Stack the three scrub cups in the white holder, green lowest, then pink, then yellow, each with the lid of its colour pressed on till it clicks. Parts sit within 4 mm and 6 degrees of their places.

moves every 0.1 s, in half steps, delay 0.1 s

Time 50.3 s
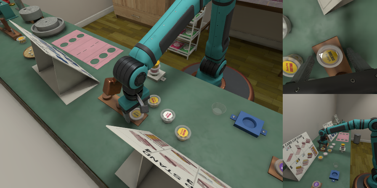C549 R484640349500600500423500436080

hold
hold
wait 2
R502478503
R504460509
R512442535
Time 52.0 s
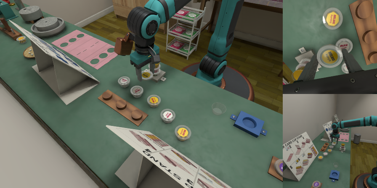C549 R495619384500600500423500436059

R532462602
R527468584
R520476564
R512484538
R505492518
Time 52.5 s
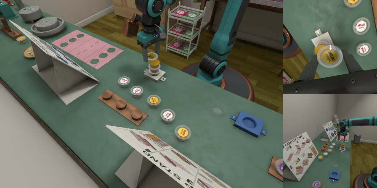C549 R502611407500600500423500436059

hold
hold
R503498500
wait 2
R506508505
R511518509
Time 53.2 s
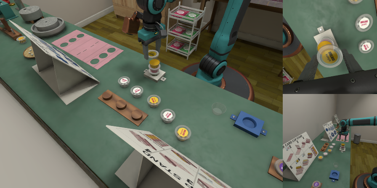C549 R503610409500600500423500436059

R516530513
R516536513
R512534511
R507528507
R505522504
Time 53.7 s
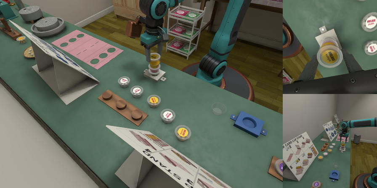C549 R506617411500600500423500436059

R501518502
R501516502
R501514502
R503512500
R503512500
